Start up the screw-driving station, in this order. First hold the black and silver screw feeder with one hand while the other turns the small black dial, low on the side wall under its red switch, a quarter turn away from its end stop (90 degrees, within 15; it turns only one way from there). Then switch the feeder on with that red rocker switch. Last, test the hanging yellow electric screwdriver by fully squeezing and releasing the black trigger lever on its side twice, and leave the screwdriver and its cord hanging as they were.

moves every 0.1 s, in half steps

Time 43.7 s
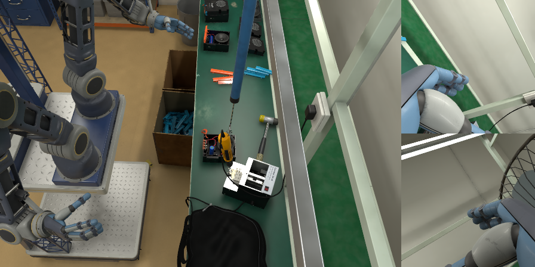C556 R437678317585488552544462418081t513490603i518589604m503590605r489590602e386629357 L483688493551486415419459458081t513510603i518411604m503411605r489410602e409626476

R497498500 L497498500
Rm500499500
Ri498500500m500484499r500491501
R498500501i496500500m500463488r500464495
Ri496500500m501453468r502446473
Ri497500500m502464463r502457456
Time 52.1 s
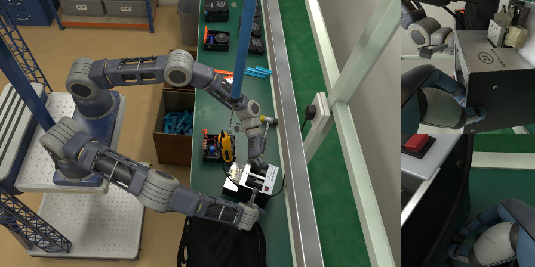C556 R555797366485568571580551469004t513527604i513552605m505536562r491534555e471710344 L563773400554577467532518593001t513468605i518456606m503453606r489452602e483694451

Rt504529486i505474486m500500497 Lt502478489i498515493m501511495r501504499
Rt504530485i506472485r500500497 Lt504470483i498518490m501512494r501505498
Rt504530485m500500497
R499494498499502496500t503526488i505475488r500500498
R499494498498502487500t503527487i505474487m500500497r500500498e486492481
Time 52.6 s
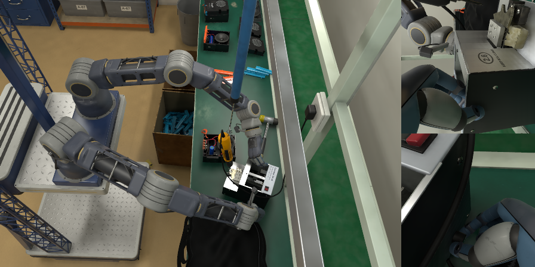C556 R555797366486569571581549468002t513529604i513551605m505537558r492534552e471709343 L564773399554577467532518593000t512466604i518457605m503455606r490454602e483694451

R497494500494502477500t504529485i506472485r500500498 Lt505472485
R496494501492502471500t503526488i505475488m500500497r500500498
R496496501492502469500t503523490i504478490r500500498
R496496501492500469500t502515494i503485494m500500498r500501498
R496496501492500469500t502513496i502487496m500500498r500501498
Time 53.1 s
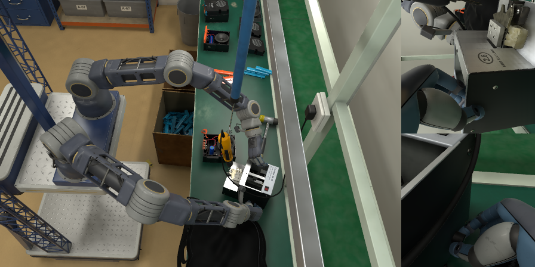C556 R555797366507575566591523465003t513529604i514551605m505537554r491535549e465707334 L564773400554577466532518593000t512466604i518457605m503455606r490454602e483694451

R494496502491500467500m500501498r500501498
R494496502489500468500
R495496504491500470500
R495496504489500471500
R495496504488500469500
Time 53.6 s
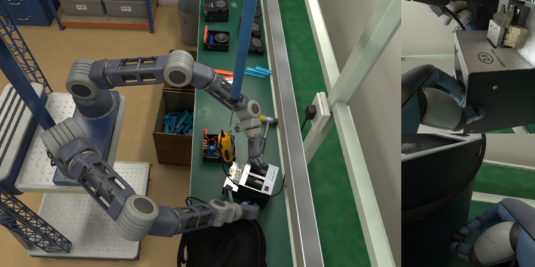C556 R555797366529576558593493464003t513529604i513552606m505538553r491535547e457714325 L564773400554577466532518593000t512466604i518457605m503455606r490454602e483694451

R495496504489500471500
R494496502491500474500
R496496501494500482500
Rt501516494i503482493r500501500
Rt502519492i504479491
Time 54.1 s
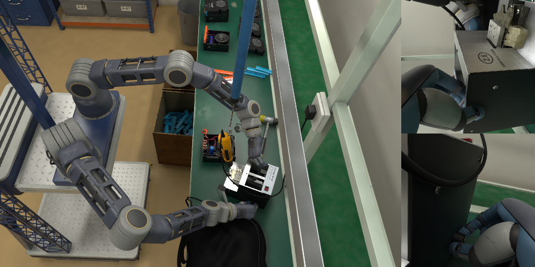C556 R555797366541573554590476465003t513529604i513552606m505538553r491536547e452724320 L564773400554577466532518593000t512466604i518457605m503455606r490454602e483694451

R498496501t503522491i505477489
Rt503525489i505474487
Rt501513495i502486495
Rt500499500i500501500
Rt500498500i500503500
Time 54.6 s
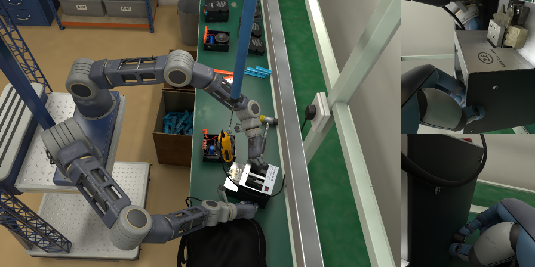C556 R555797366541573554590476464005t512528604i513553606m505538553r491536547e452724320 L564773400554577466532518593000t512466604i518457605m503455606r490454602e483694451

Rt500496500i499504500
Rt501493500i500507500m500500502r500499502
Rt501493500i500505500m500497504r500498505
Rt500495500m500500504r500498506 Lt506472485r500503499
Rm500500505r500499505
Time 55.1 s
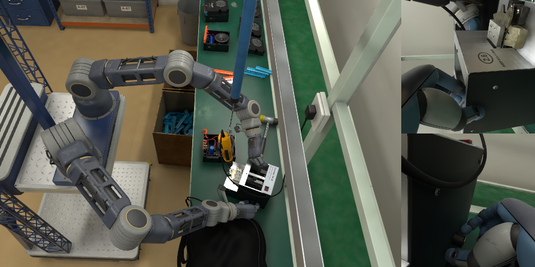C556 R555797366541573554590476465015t513520604i513559605m505536557r492534552e452724320 L564773400554577466532518593000t513466604i518457605m503455606r489454602e483694451

R498498501502500506500i500499500m500500505r500500504
R500498500507500520500i500499500m500500502
R502498499512500531500m500500502
R504498499515500538500m500500502
R503498498516500543500m500500502
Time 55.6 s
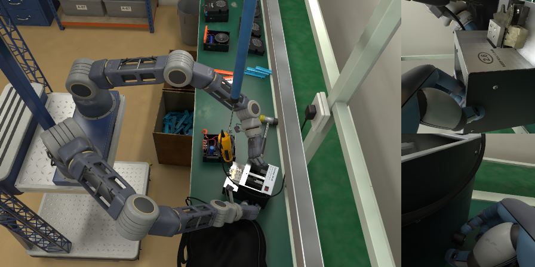C556 R555797366522576562593502464015t513520604i513559606m505536561r492534555e457714325 L564773400554577466532518593000t513466604i518457605m503455606r489454602e483694451

R503496498514500544500m500500502
R504496499513498545500
R504496499513498545500
R503498500512498543500
R503498500508498539500
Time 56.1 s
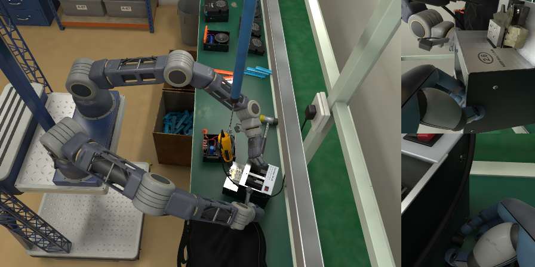C556 R556797366488570571582547468015t513520604i513559606m505536563r492534555e470708342 L564773400554577466532518593000t513466604i518457605m503455606r489454602e483694451

R500498500504498526500
hold
R496500501502500503500
hold
R498498501
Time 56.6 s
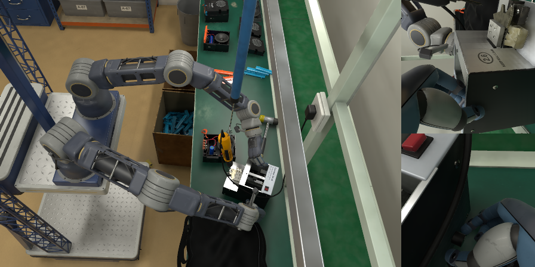C556 R555797366484568572580552469015t513520604i513559606m505536563r492534555e471710344 L564773400554577466532518593000t513466604i518457605m503455606r489454602e483694451

hold
Rt500505500i500494500
hold
Ri500494500
Rt500504500i501494500
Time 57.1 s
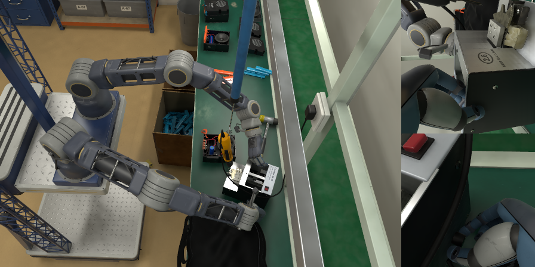C556 R555797366484568572580552469008t513524604i513553606m505536563r492534555e471710344 L564773400554577466532518593000t513466604i518457605m503455606r489454602e483694451

Rt500504500i501494500
Rt500504500i500499499
Rt500504500
Rt501510497i502485495m500500499r500500499
Rt502521491i505474489m500500497r500500497
Rt504529485i507466482 Lt506472484i498518490m501512493
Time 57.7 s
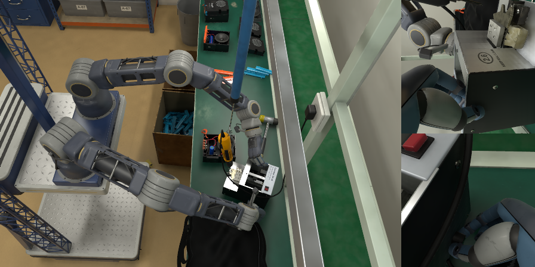C556 R555797366484568572580552469003t513528604i513551606m505536562r492534554e471710344 L564773400554577466532518593000t513466604i518457605m503455606r489454602e483694451

R498496501498500494500m500500497
R497496500496500484500m500500497r500500498
R496494501494502475500t503528486r500500498
R494494502492502469500m500500497r500500498
R494494502490502465500
